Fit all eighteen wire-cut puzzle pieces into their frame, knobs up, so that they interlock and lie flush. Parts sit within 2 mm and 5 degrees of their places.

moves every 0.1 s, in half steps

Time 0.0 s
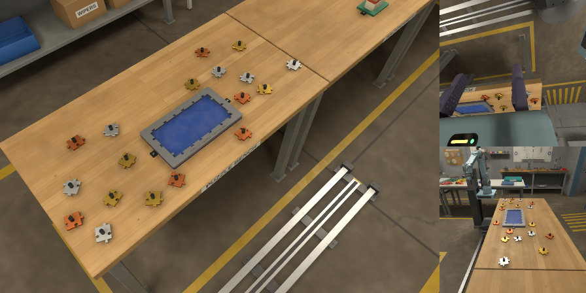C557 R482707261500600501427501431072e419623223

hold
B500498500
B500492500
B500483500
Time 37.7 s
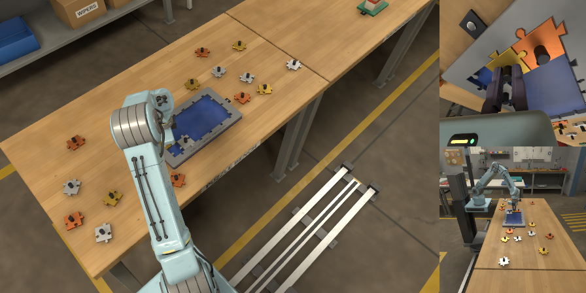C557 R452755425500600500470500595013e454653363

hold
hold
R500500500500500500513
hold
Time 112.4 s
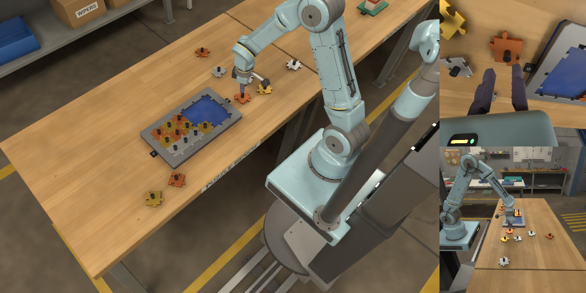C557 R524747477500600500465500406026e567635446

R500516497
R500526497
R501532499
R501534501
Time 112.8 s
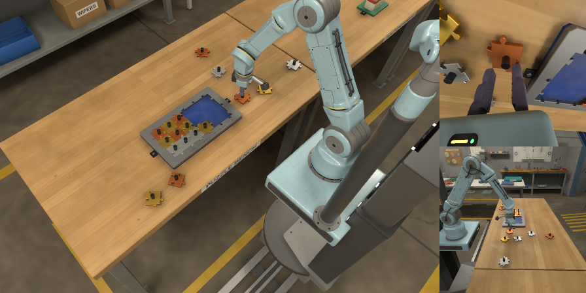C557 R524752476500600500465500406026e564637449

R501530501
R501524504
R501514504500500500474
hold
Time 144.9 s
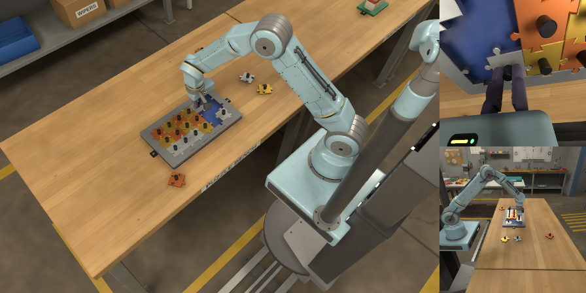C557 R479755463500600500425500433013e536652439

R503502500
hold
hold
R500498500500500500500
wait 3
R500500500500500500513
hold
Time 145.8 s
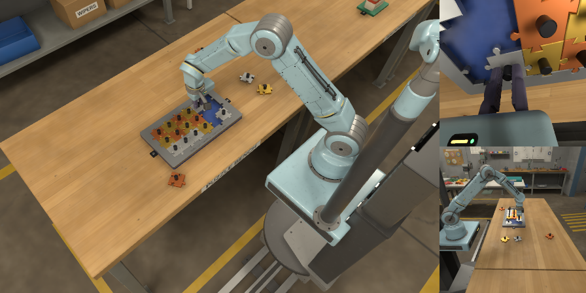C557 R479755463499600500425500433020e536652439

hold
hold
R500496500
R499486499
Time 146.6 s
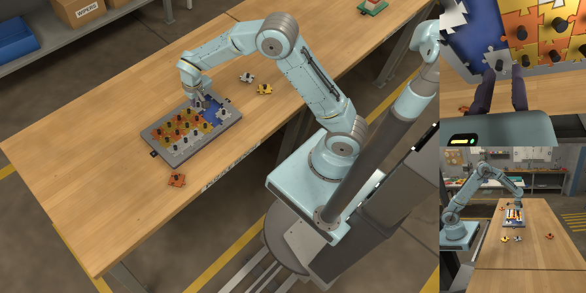C557 R477744455500600501428500431026e539647434

R479482407500486500500
R478494397500484500500
R479498398499484499500
R478500400499486499500
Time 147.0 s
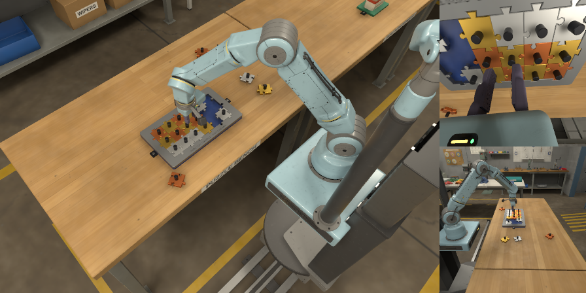C557 R473743433500600500437500423026e537645424

R478500397500484500500
R478500397500484500500
R478500400500484500500
R476502398500484500500
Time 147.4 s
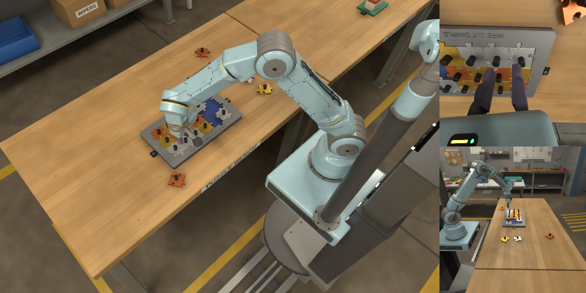C557 R468743410500600500447501415026e534646414

R478502397499484501500
R479502401499486501500
R481504408500488500500
R484510422500492500500
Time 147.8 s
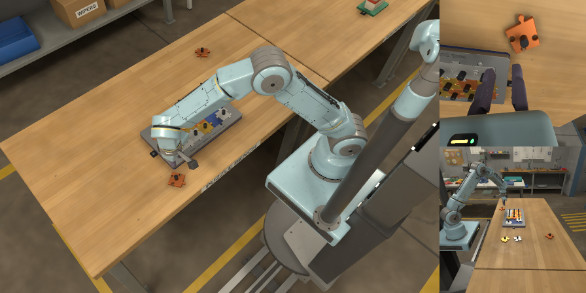C557 R463744389500600500455500411026e531649404

R488514441500496500500
R493516465
R496516482
hold
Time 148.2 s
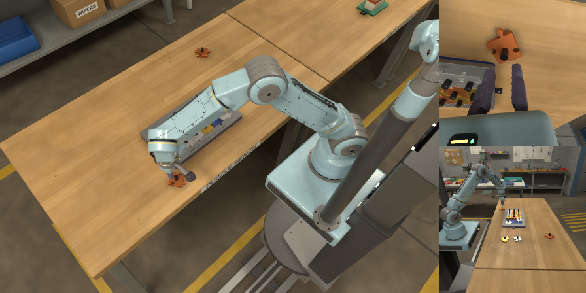C557 R462747382500600500456500410026e528653399

R500502500
hold
hold
R504506501
R507514501
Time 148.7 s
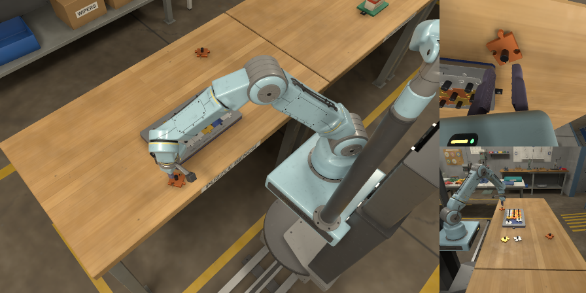C557 R463748383500600500456500410026e528653399

R507524501
R506532500
R504534501
R503530503
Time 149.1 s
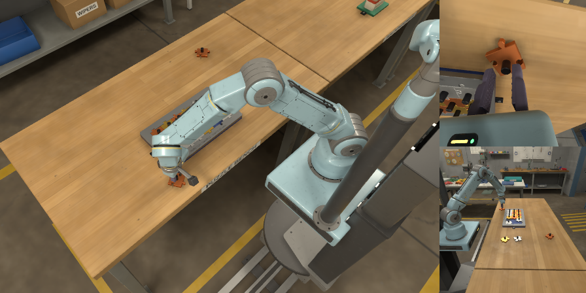C557 R464755383500600500456500410026e526655399

R503522506
R501514504
R500506503
hold
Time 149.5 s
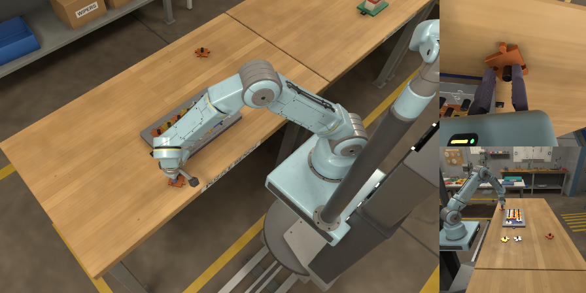C557 R464757384500600500456500410026e525656399

hold
R500500500500500500474
hold
hold
hold
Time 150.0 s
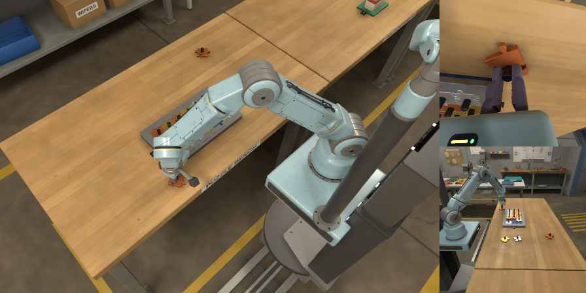C557 R464757384500600500456500410013e525656399

hold
hold
R500490500
R500476500
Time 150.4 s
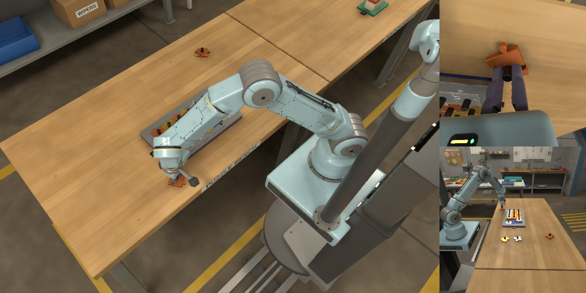C557 R464757384500600500456500410013e525656399

R503456511500502500500
R509436531500506500500
R518434554500512500500
R525454575500518500500
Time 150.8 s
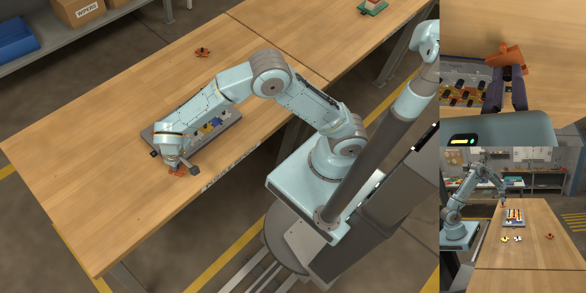C557 R466745390500600500452500412013e531649403

R529478587500522500500
R532490596500522500500
R534496594500522500500
R532498596500522500500
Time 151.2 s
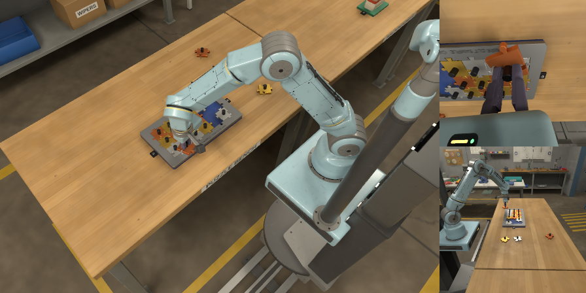C557 R473742410500600500438500422013e538643411

R531498594501522499500
R532498593501522499500
R532500593500522500500
R532498596500522500500
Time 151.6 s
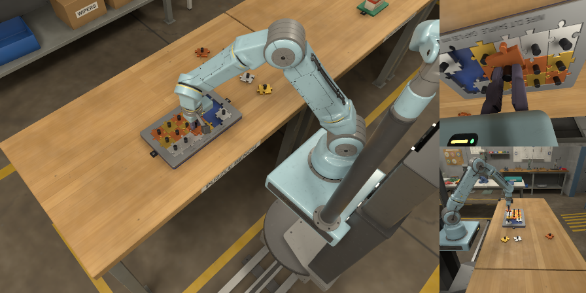C557 R480742431500600500425500433013e542641420

R532500593500522500500
R531506592500520500500
R526518579500516500500
R519530558501510499500
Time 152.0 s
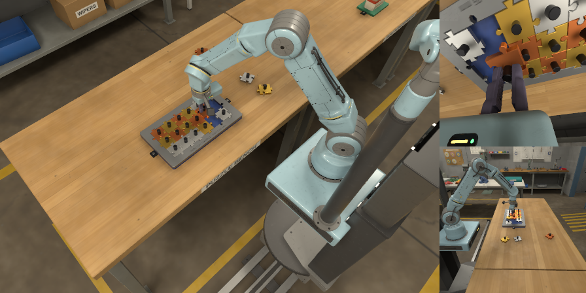C557 R486744451500600500416500445013e544642429

R512532531
R504526513
R501514501
R501506499
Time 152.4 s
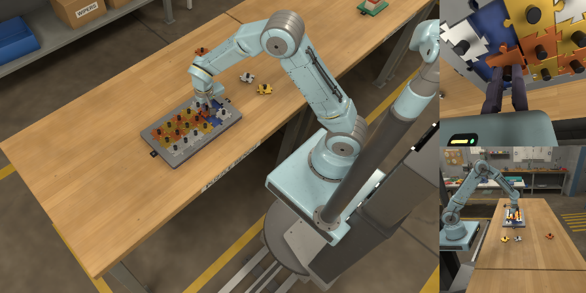C557 R487750455500600500415500447013e541644432

hold
hold
hold
R500500500
R497504500500502500500
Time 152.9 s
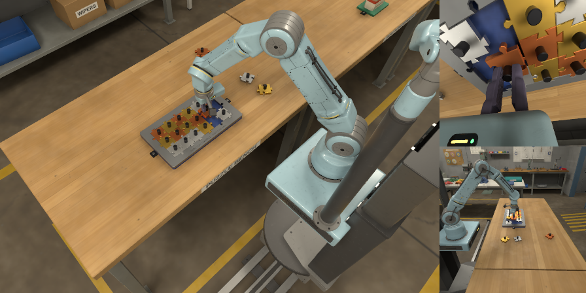C557 R487751455500600500415501447013e541644432

R497508500
R500508500
R500508500
R500510500
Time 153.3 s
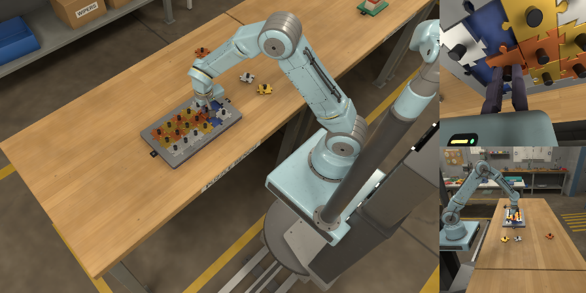C557 R487753455500600500415500447013e540645432

R500510500
R501510499
R500508500
R500508500
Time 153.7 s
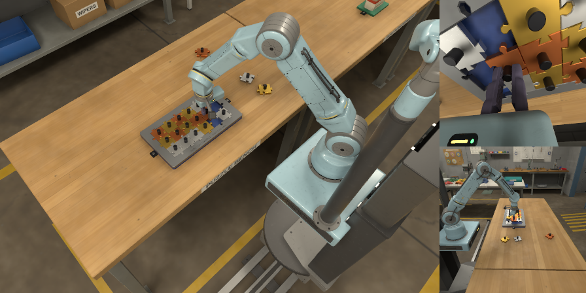C557 R487755455500600500415501447013e539646432

R500506500
hold
hold
R500498500
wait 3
R500500500500500500513
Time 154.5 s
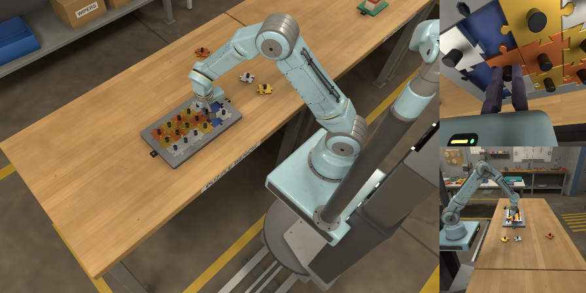C557 R487755455500600500415501447013e539647433

hold
hold
hold
R500496500
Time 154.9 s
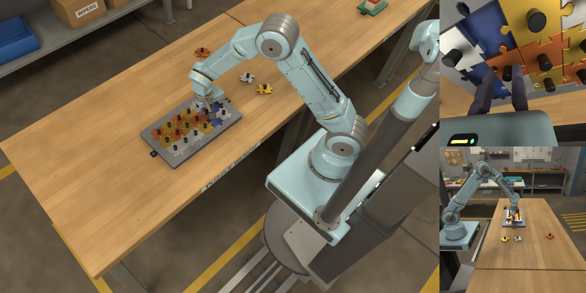C557 R487755455500600500415500447026e539647433

R499484499
R503466503500502500500
R519450513500508500500
R537446525500516500500
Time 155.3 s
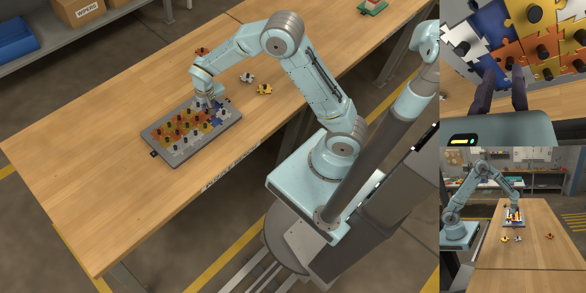C557 R489749456500600500414500450026e543643431

R557462536500522500500
R570480543500526500500
R574492547500526500500
R574496547500526500500
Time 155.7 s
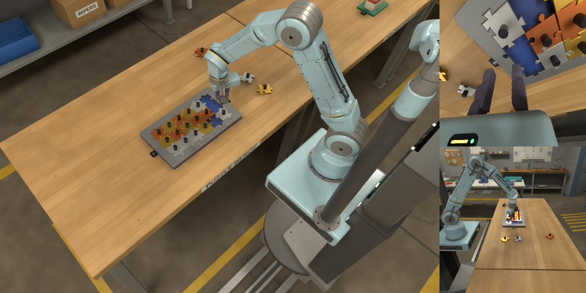C557 R503743465500600500406500466026e552637433

R574500547500528500500
R574500547500528500500
R574500547500526500500
R573500546499526499500
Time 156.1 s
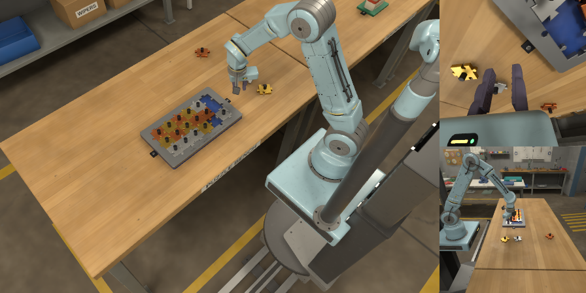C557 R519743475499600500401500487026e559634436

R574500547499528499500
R574500547500526500500
R574502544501524499500
R568506542501522499500
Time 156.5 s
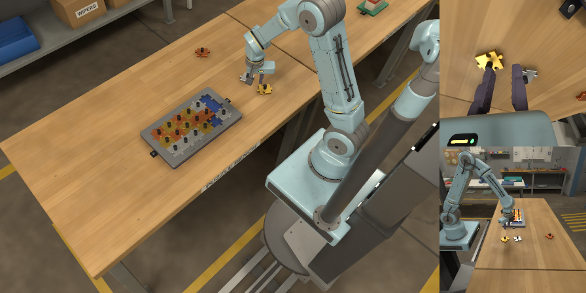C557 R535743485500600500400500506026e565633440

R558512538500514500500
R546516528500506500500
R526516517
R511512508
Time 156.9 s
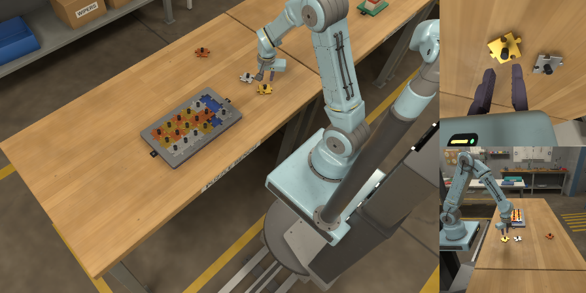C557 R545746492500600500401500513026e568634445

hold
hold
hold
R499508496
R499516493
